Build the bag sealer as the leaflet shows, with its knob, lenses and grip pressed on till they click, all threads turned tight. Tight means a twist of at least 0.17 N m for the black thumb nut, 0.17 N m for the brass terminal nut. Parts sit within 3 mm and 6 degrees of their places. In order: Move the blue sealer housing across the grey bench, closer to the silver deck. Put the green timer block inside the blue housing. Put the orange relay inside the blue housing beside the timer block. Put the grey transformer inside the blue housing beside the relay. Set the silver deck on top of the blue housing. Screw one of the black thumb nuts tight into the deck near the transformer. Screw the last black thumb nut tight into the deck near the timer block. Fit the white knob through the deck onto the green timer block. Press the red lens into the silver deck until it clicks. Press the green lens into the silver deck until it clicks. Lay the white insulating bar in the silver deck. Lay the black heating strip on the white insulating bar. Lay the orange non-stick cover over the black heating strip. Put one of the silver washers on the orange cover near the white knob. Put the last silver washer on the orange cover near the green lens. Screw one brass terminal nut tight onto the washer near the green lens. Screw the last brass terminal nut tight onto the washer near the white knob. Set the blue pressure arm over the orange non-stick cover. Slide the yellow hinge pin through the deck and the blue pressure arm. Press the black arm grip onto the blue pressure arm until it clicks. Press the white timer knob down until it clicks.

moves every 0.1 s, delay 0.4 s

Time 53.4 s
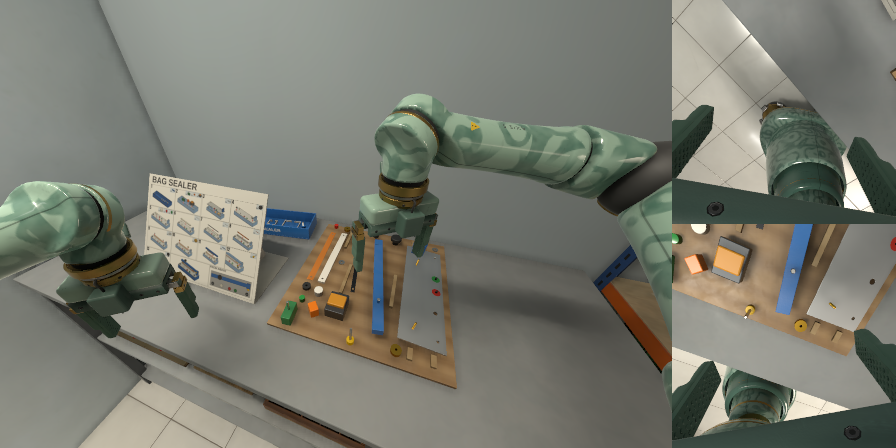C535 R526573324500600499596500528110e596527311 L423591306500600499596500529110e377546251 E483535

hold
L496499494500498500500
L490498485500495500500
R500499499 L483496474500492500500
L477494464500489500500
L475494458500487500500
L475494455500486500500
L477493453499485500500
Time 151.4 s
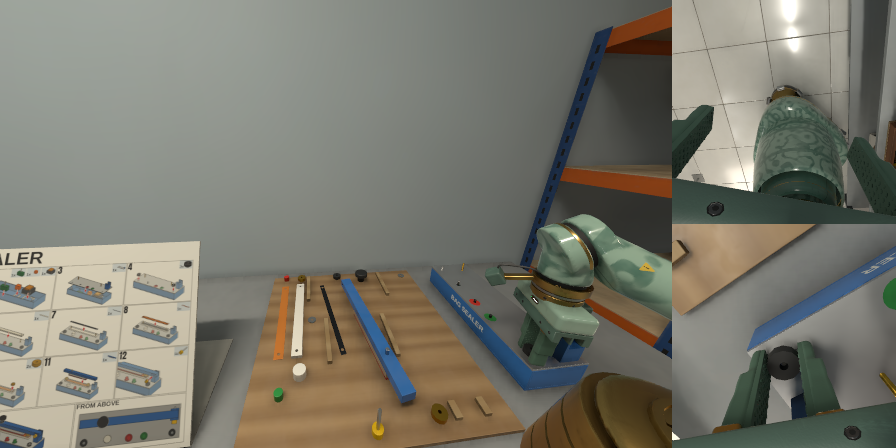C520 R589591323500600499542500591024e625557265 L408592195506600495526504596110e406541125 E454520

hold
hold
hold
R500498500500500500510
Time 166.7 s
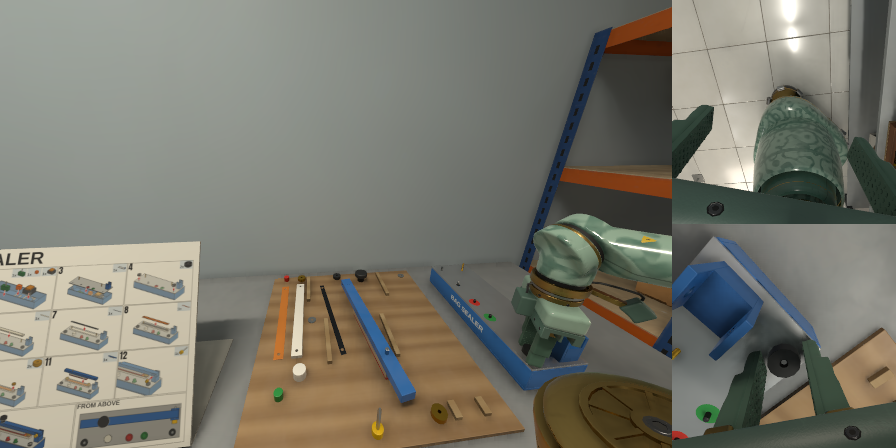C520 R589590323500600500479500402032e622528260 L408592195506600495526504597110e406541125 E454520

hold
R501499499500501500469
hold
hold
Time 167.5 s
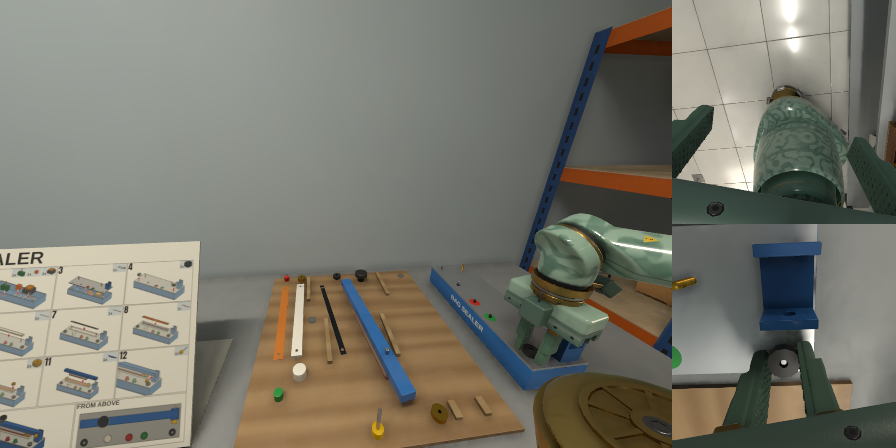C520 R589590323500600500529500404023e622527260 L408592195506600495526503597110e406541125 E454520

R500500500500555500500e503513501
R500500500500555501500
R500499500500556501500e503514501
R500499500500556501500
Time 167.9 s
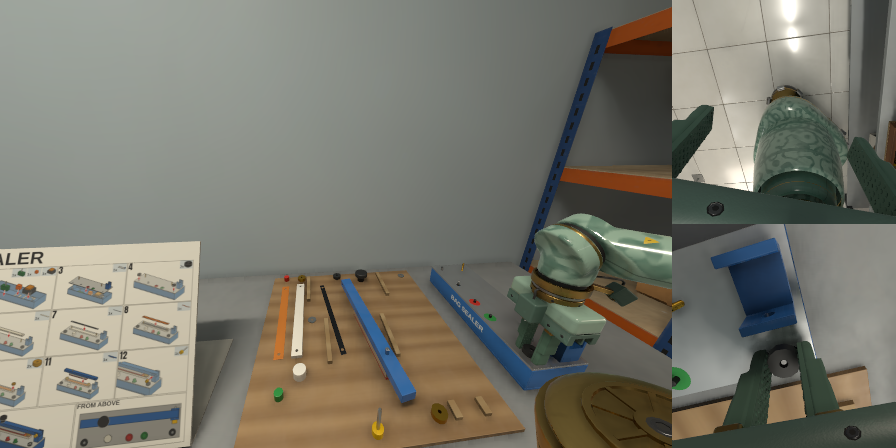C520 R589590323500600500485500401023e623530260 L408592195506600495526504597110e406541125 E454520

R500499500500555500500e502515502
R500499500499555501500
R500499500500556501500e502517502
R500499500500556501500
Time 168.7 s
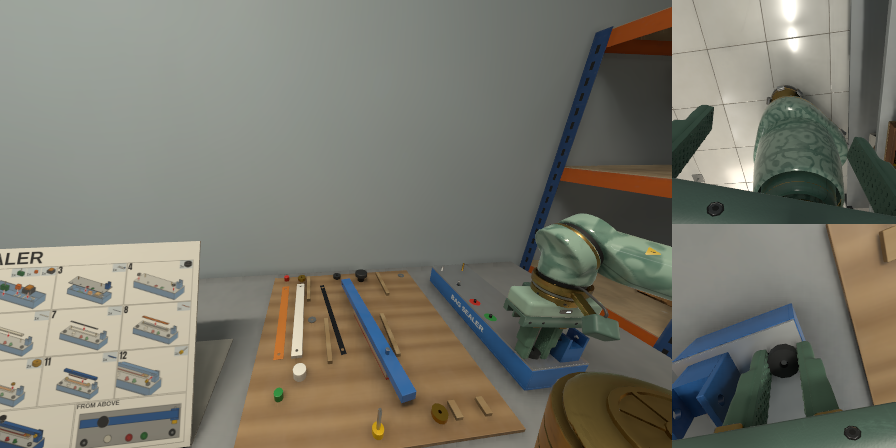C520 R589590323500600500403500525023e625542261 L408592195506600495526504597110e406541125 E454520

R500499500500556500500e500519505
R500499500500556501500
R500499500500555501500
R500499500500555501500
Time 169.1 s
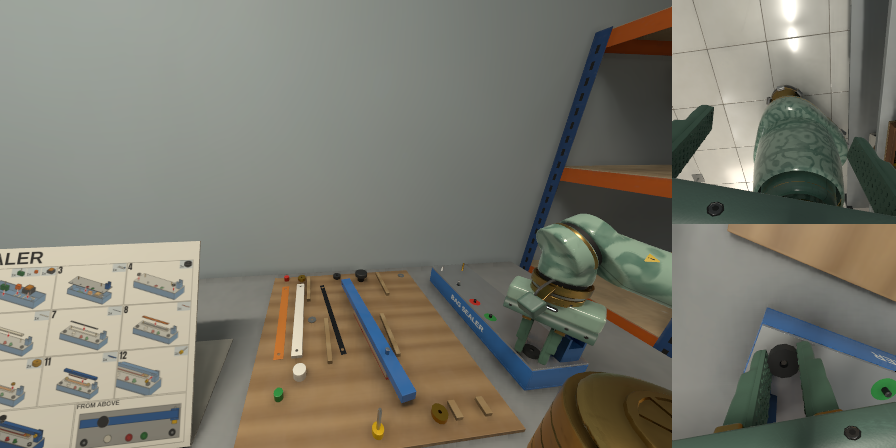C520 R589590323500600500453500588023e625549263 L408592195506600495526504597110e406541125 E454520

R500499500500555501500e499508502
R500499500500556501500
R500499500500555501500e499502502
R500499500500543501500
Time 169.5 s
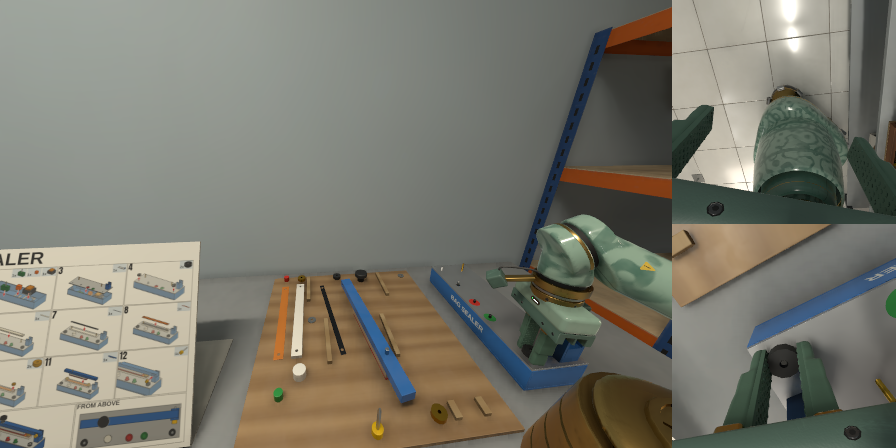C520 R589591323500600500534500594023e625557264 L408593195506600495526504597110e406541125 E454520

R500499500500521501500
hold
hold
R500498500500500501510
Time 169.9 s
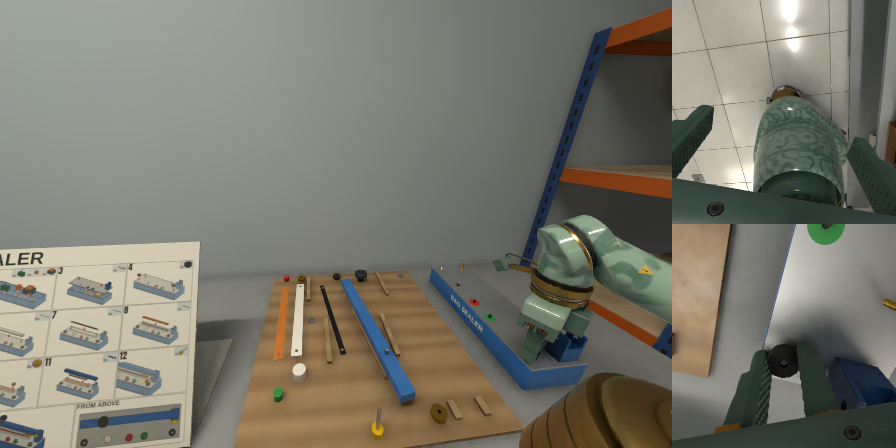C520 R589591323501600500589499545023e625558265 L408593195506600495526504597110e406541125 E454520

R500498500500500500509
hold
hold
R500500500500496501500
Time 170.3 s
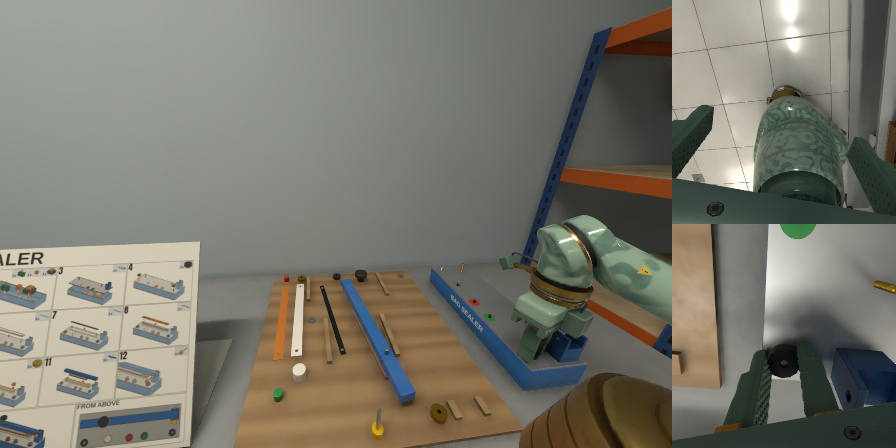C520 R589591323500600500592500540031e624559265 L408593195506600495526504596110e406541125 E454520

R500500500500476501500
R500500499500456500500
R500500499500447499500e502483495
R500500500501445499500
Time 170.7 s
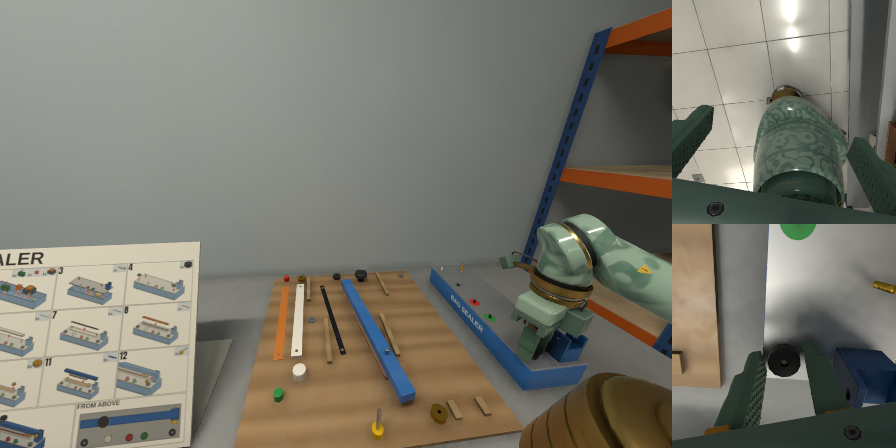C520 R589590324500600500591500542032e625558265 L408593195506600495526504596110e406541125 E454520

R500500500500444500500
R501499500500444500500e500483496
R501499500501445500500
R500500500501444500500e499485496
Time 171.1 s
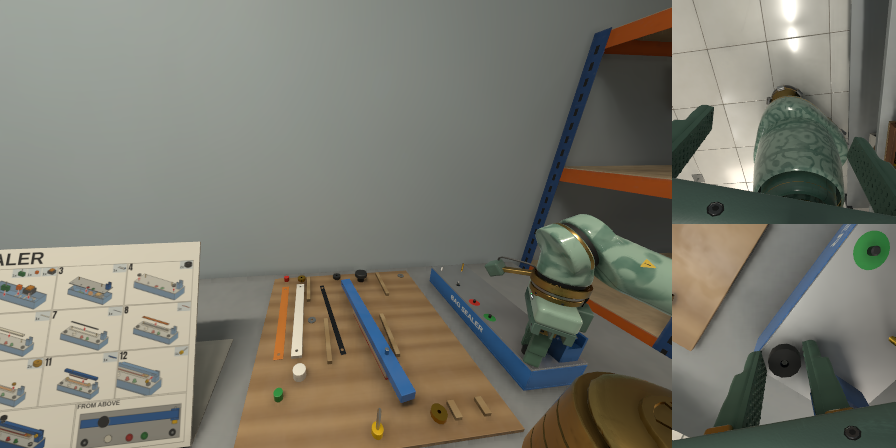C520 R589590323500600500539500592032e625551263 L408593195506600495526504596110e406541125 E454520

R500500499500444500500
R500500500500445500500e499485497
R500499500501445500500
R501499500501444500500e498486497
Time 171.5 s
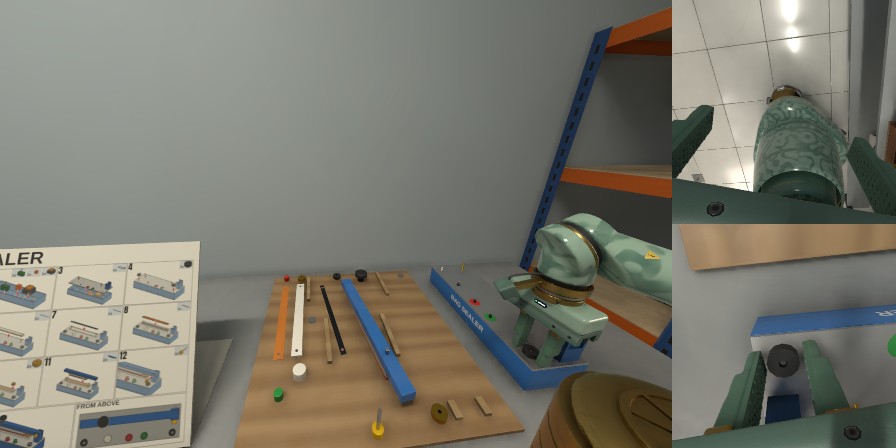C520 R589590323500600500457500590032e625543261 L408592195506600495526504597110e406541125 E454520

R501500500500445500500
R500500500500445500500e498487499
R500500500501445500500
R500499499501444500500e498489498
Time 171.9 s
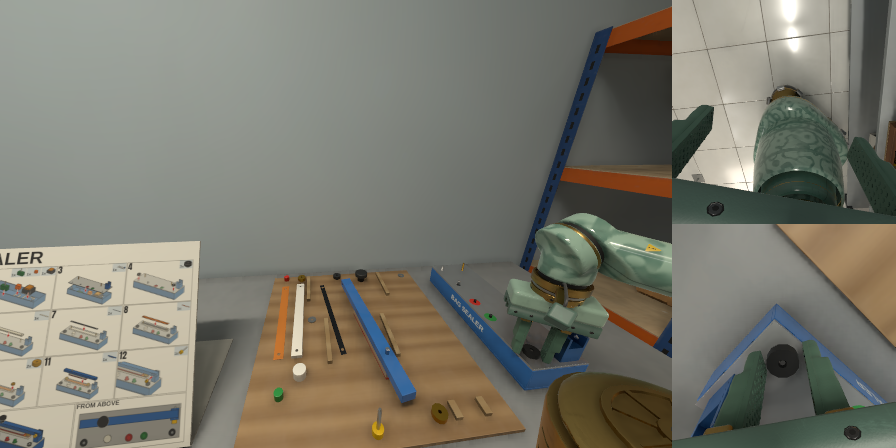C520 R589590323500600500404500529032e624536260 L408592195506600495526504597110e406541125 E454520

R500499499501444500500
R500500500500445500500e497489500
R500500500500445499500e498494500
R500500500501444500500e499499500
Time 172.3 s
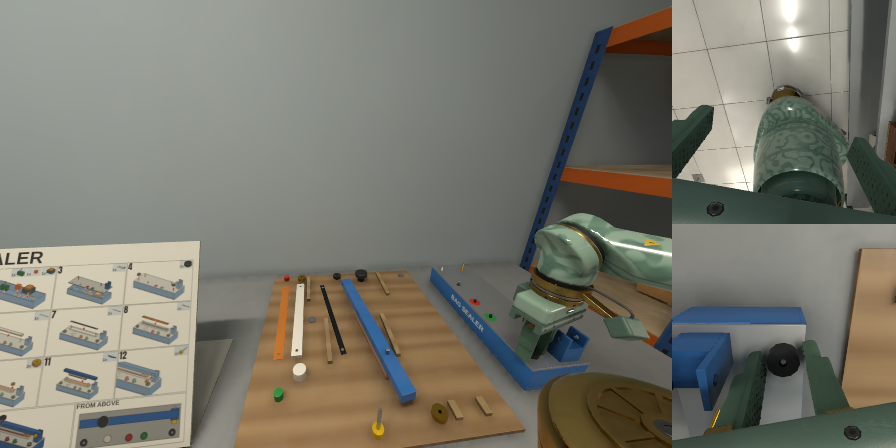C520 R589590323500600500414500448032e623531260 L408592195506600495526504596110e406541125 E454520

R501500500501444500500e500500499
R501500500500448500500e500500500
R500500500500468500500
R500499500500489500500
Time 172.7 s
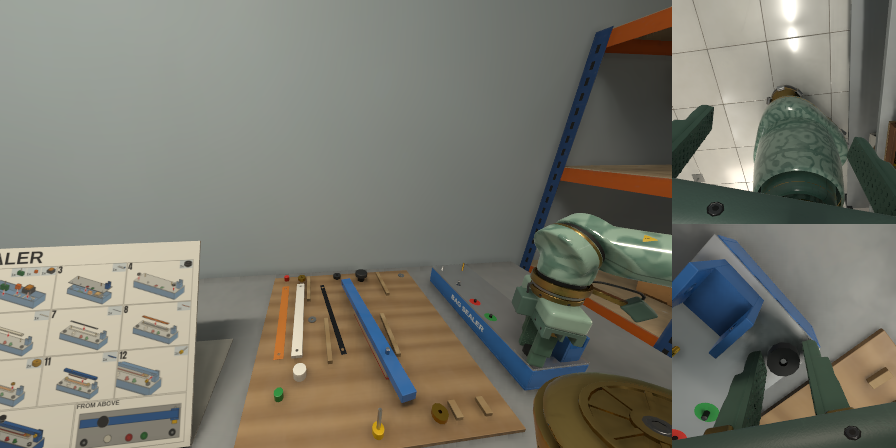C520 R589590323500600500481500402032e623527260 L408592195506600495526504596110e406541125 E454520

R501499499
R501500499500500500469
hold
R500500500
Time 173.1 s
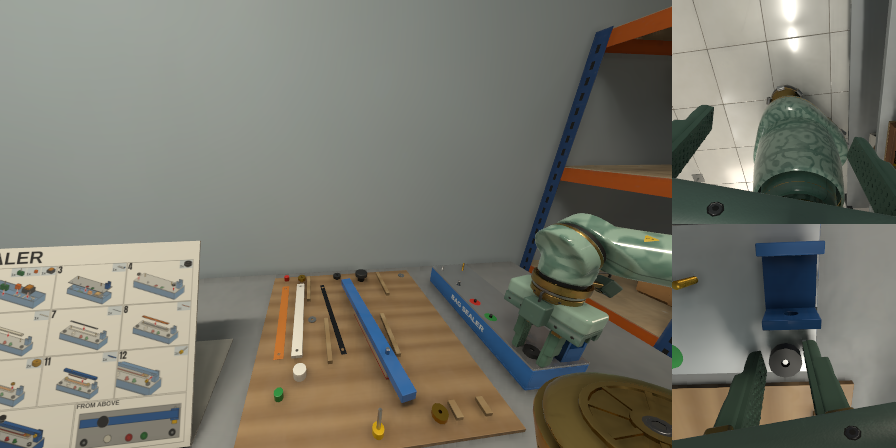C520 R589590323500600500530500405032e622527260 L408592195506600495526504596110e406541125 E454520

hold
R500500500500504500500
R500500500500523500500e502507502
R500500500499544500500
R500500500500554500500e503513502
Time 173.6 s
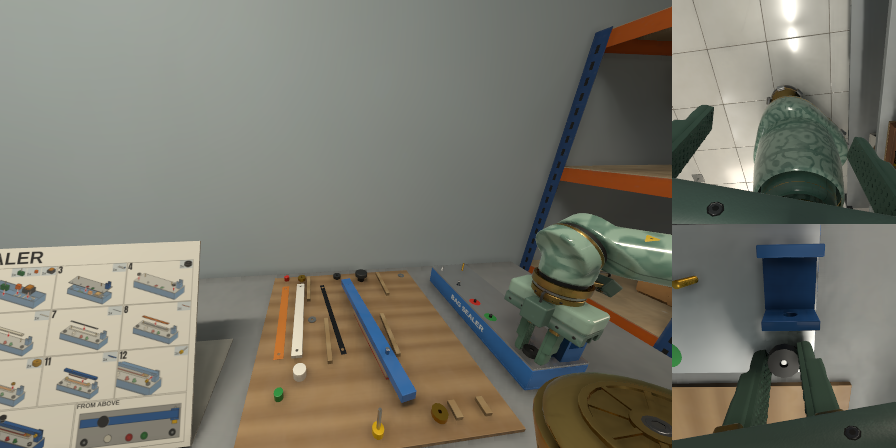C520 R589590323500600500530500405023e622527259 L408592195506600495526503597110e406541125 E454520

R500500500500556500500
R500500500500556501500e503514501
R500500500500556501500
R500499500500555501500e502516502
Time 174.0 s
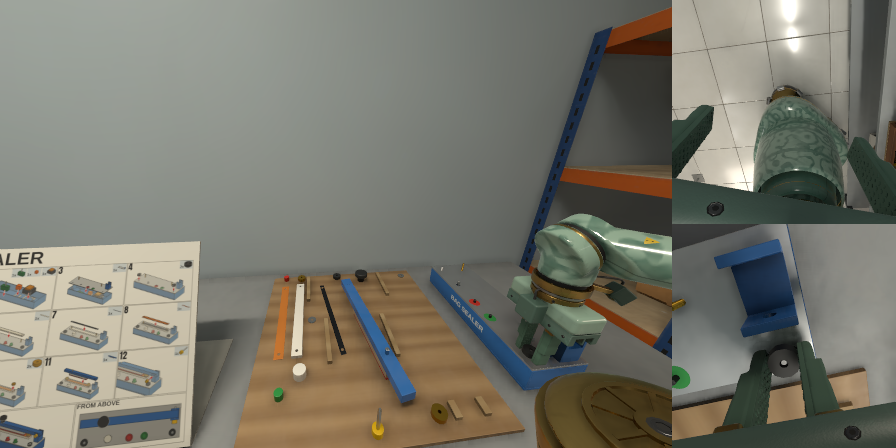C520 R589590323500600500487500401023e623531260 L408593195506600495526504597110e406541125 E454520

R500499500500555501500
R500499500500556501500e501516503
R500499500500556501500
R500499500500556501500e501517503
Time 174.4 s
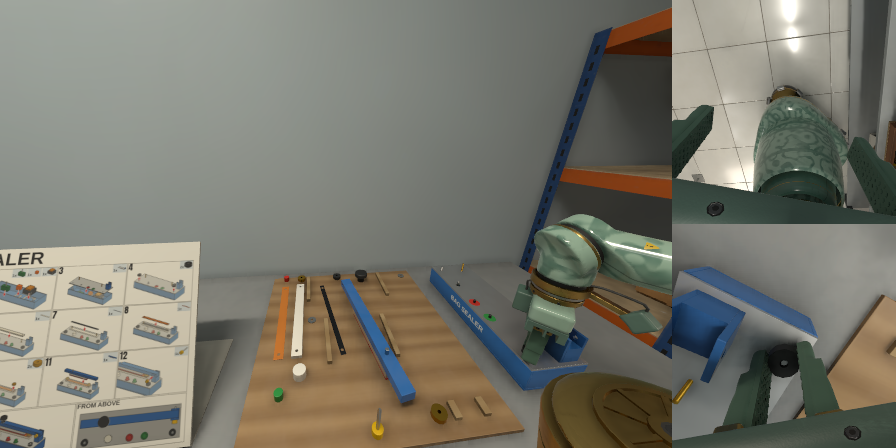C520 R589591323500600500417500444023e624537261 L408593195506600495526504597110e406541125 E454520

R500499500500555501500
R500499500500556501500e500517504
R500499500500556500500e501519503
R500499500500556500500
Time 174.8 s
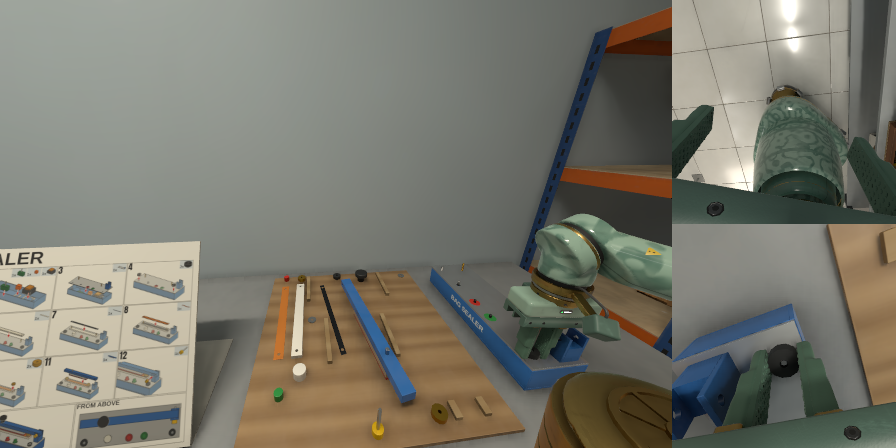C520 R589590323500600500403500524023e625543261 L408592195506600495526503597110e406541125 E454520

R500499500500555501500e499518505
R500499500500555501500
R500499500500555501500
R500499500500556501500
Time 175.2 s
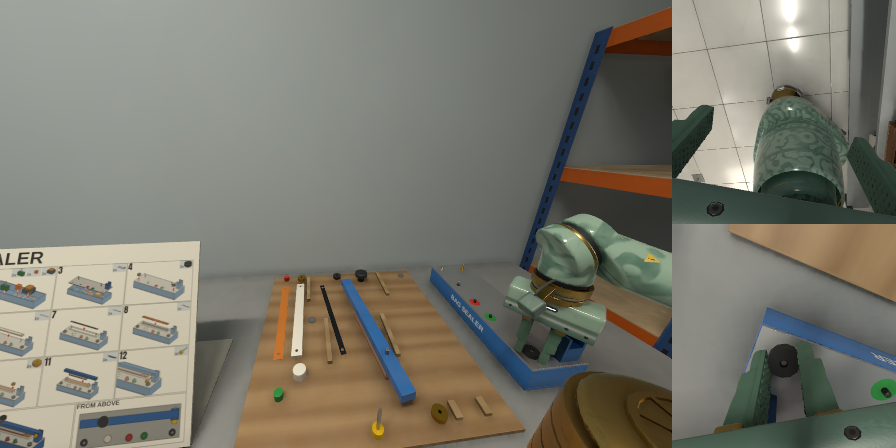C520 R589590323501600500453500588023e625550263 L408592195506600495526504597110e406541125 E454520

R500499500500556501500e499505502
R500499500500556501500e500498500
R500499500500552501500
R500499500500532501500
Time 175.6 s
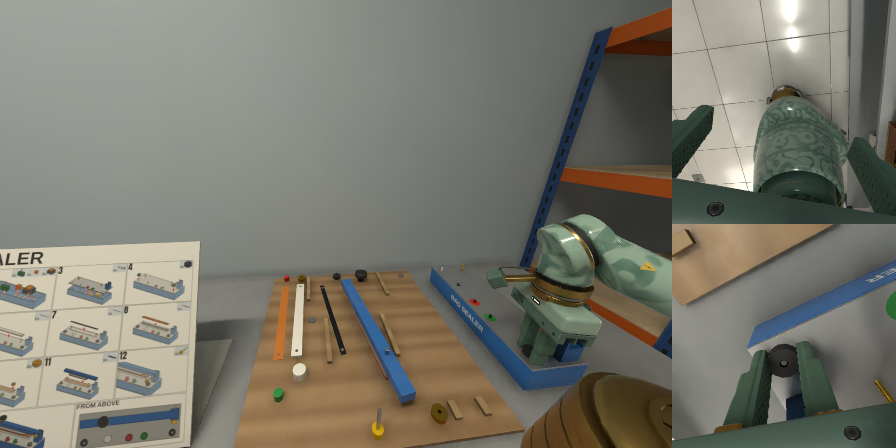C520 R589590323500600500533500594023e625557265 L408592195506600495526504597110e406541125 E454520

R500499500500512501500
hold
hold
R500499500500499500510
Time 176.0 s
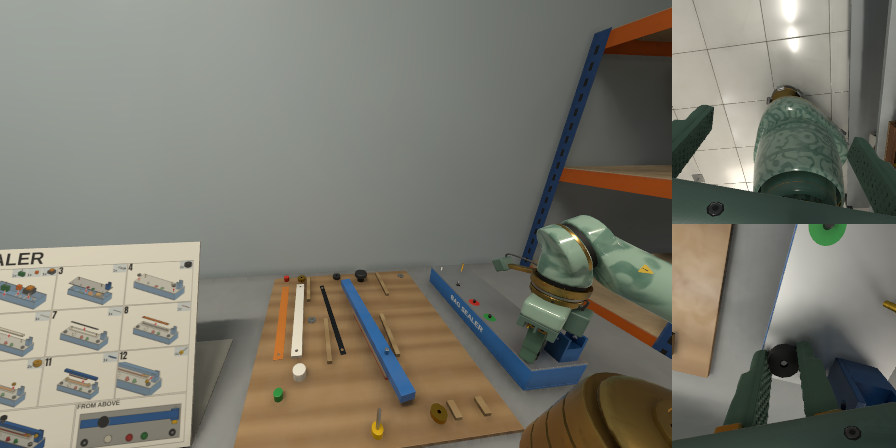C520 R589591323501600500590499544023e625558265 L408593195506600495526504596110e406541125 E454520

R500499500500499500509
hold
R500499499
R500499499500497501500
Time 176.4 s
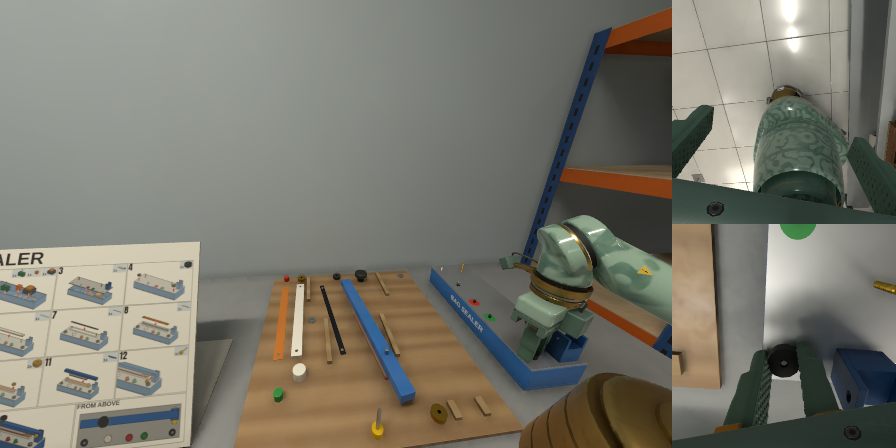C520 R589591323500600500592500540023e624559265 L408593195506600495526504596110e406541125 E454520

R500500500500478500500
R501500500500458500500
R500500500500449500500e502484494
R500499500500448500500
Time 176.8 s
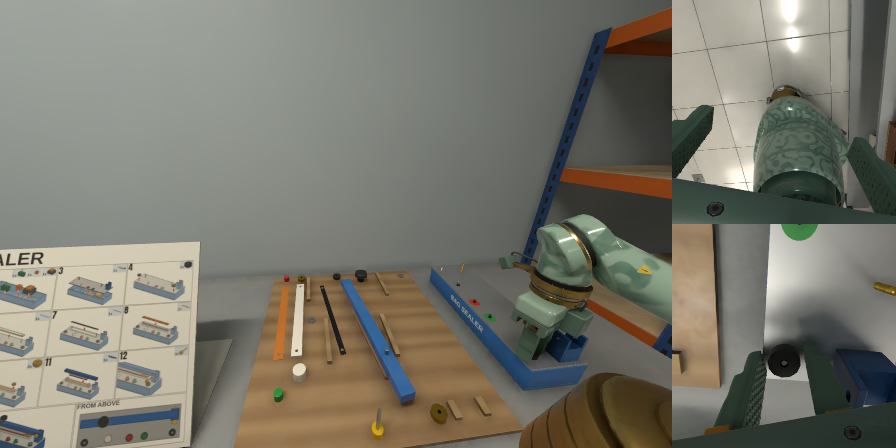C520 R589590323500600500591500541032e625558265 L408593195506600495526504597110e406541125 E454520

R500499500500447500500e501485496
R500500500501447500500
R501500500501447500500
R501500499501447499500e499485497
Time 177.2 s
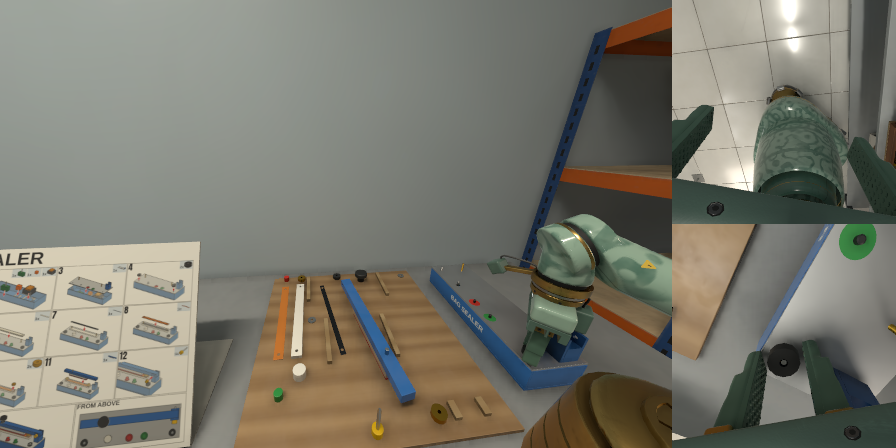C520 R589590323500600500551500586032e625551263 L408592195506600495526503597110e406541125 E454520

R500499499501447499500
R500500500500448500500
R500500500500448500500e499486498
R500500500500451500500
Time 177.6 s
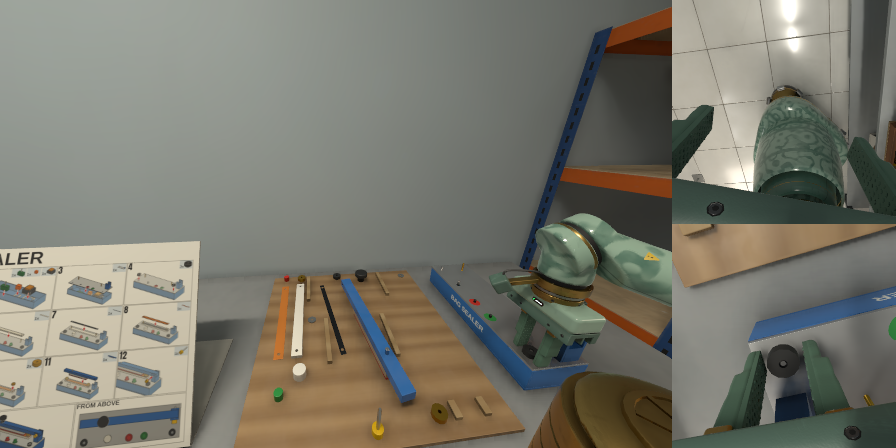C520 R589590323500600500474500596032e625544262 L408592195506600495526504597110e406541125 E454520

R500499500500469500500
R500499500500489500500
hold
R501500499501500500469
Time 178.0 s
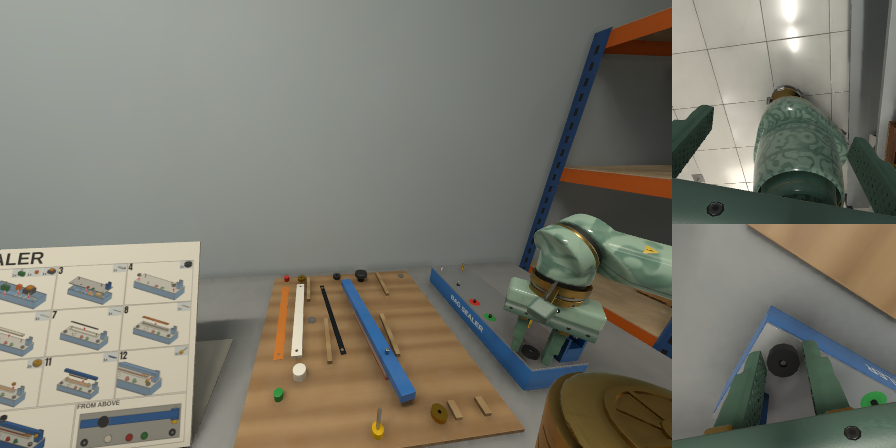C520 R589590323500600500413500550032e625538261 L408593195506600495526504596110e406541125 E454520

hold
hold
hold
R500500500500504500500
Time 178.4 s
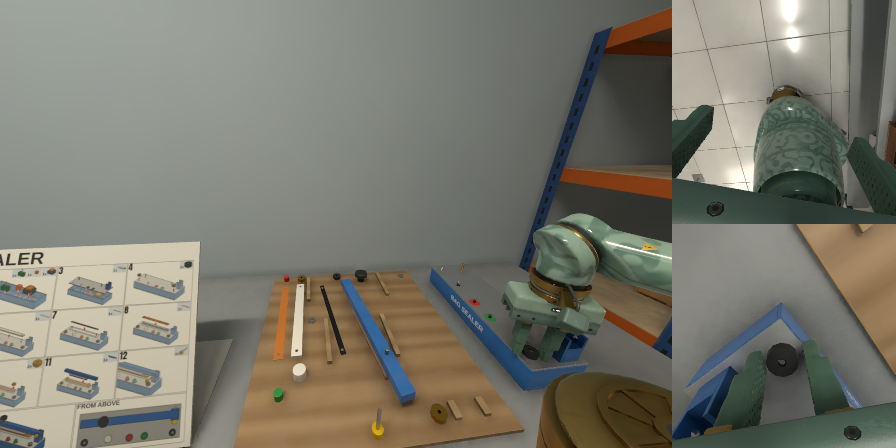C520 R589590324500600500406500533032e624537261 L408593195506600495526504596110e406541125 E454520

R500500500499523501500e501509502
R500500500499542501500
R500500500500551501500e501516502
R500500500500553500500
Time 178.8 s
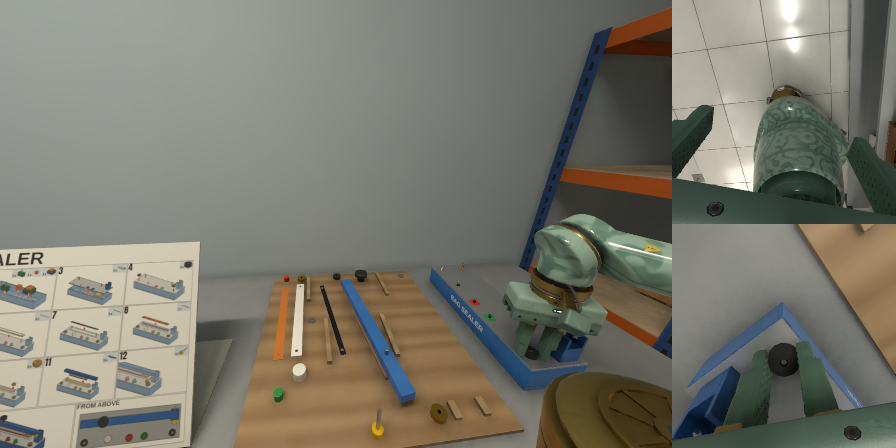C520 R589590323500600500406500535022e624537260 L408593195506600495526504596110e406541125 E454520

R500500500500552501500e501517503
R500499500500553501500
R500499500500553501500e500518504
R500499500500553501500
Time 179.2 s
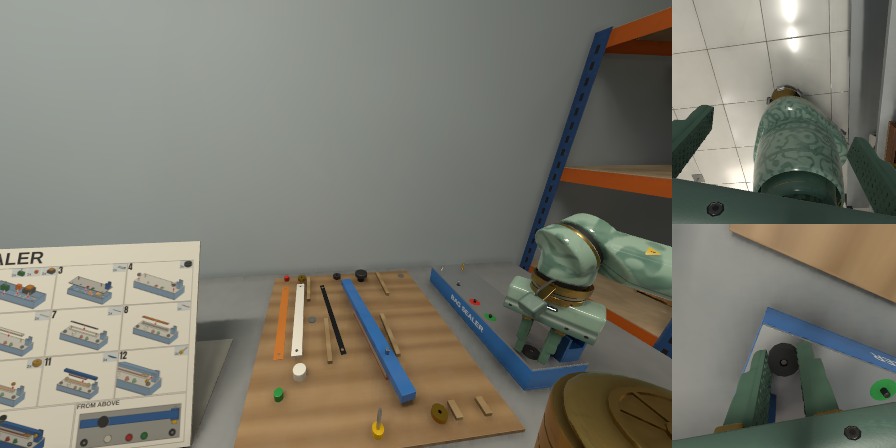C520 R589590323500600500451500587022e625542261 L408592195506600495526503597110e406541125 E454520

R500499500500554501500
R500499500500555500500e499519506
R500499500500555500500
R500499500500551500500
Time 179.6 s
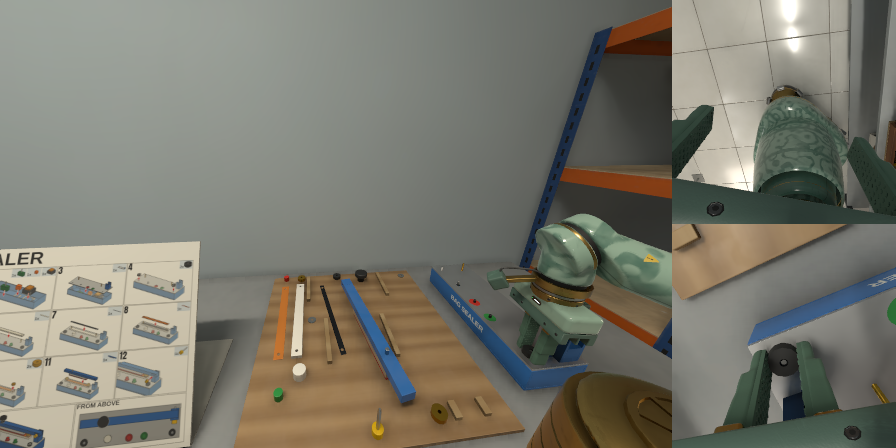C520 R589590323500600500526500597023e625550263 L408592195506600495526504596110e406541125 E454520

R500500500500533500500
hold
hold
hold
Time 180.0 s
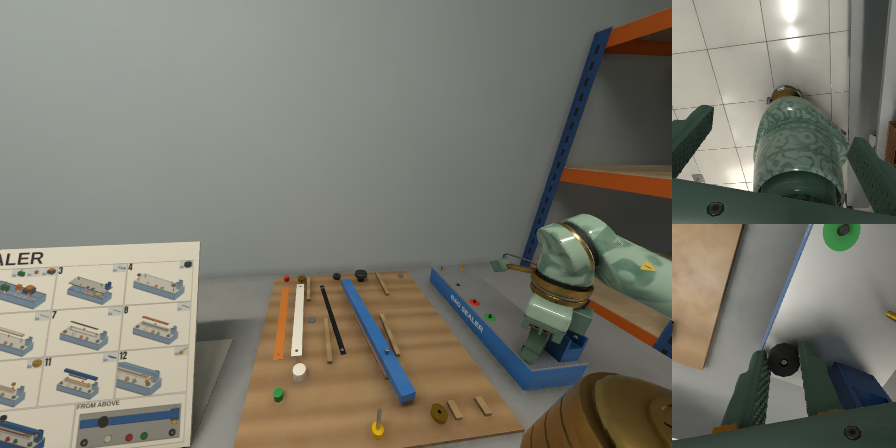C520 R589590323500600500586500551024e625557265 L408593195506600495526504597110e406541125 E454520

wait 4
R500501499500521501500
R500501499500539501500e497515504
R500501499499530500500
R500500500499513500500
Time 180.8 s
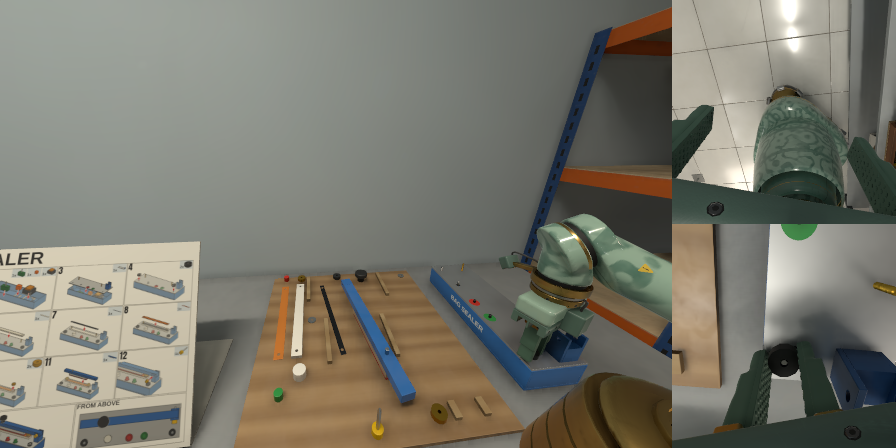C520 R589590323500600500591500541023e625557265 L408593195506600495526504596110e406541125 E454520

hold
hold
R500500500500502501510
R500500500500502500509
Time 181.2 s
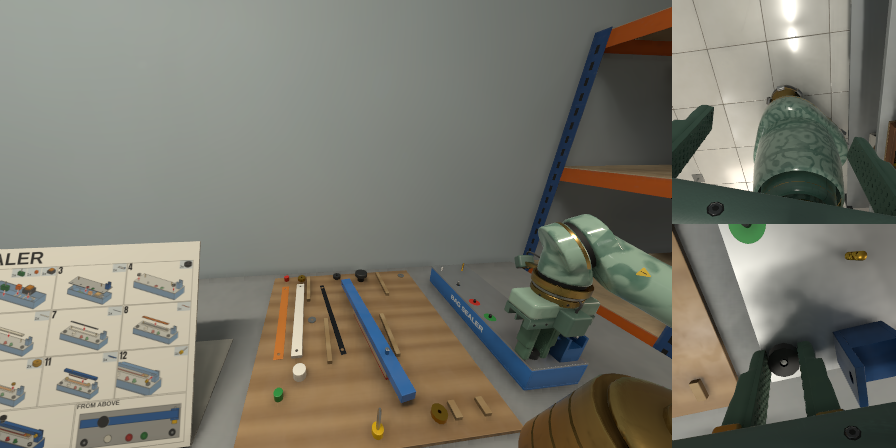C520 R589590323500600500600500506024e624561266 L408592195506600495526504596110e406541125 E454520

hold
hold
R500494499
R500484499
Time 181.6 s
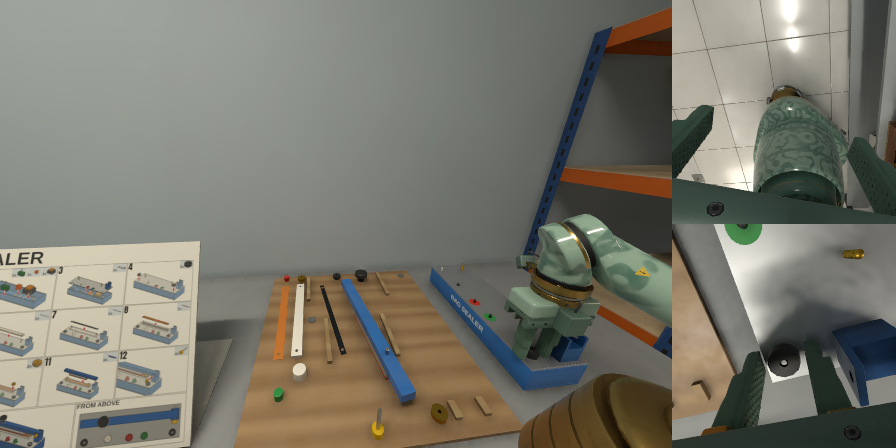C520 R589590323500600500600500504034e624561266 L408592195506600495526504596110e406541125 E454520

R497473502
R491464508500499501500
R482468517500497501500
R471483527500494500500
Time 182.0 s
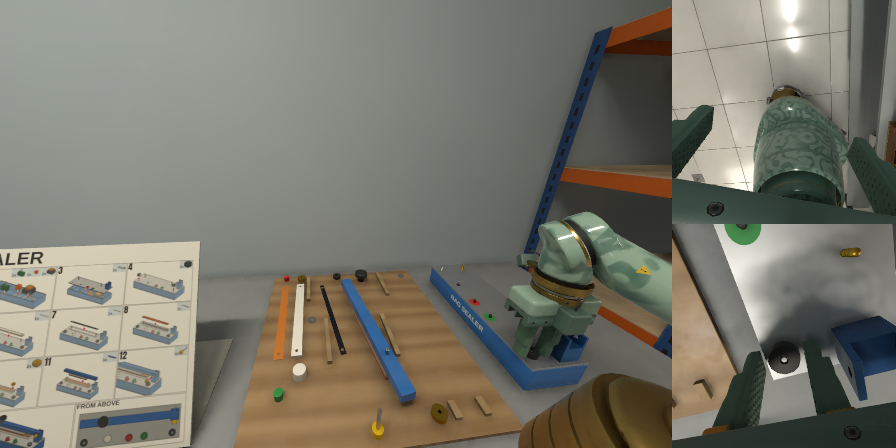C520 R589587323501600500600499504033e624559267 L408592195506600495526504597110e406541125 E454520

R463495533500492500500
R460499535500492500500
R461500535501492500500
R461502535501491500500
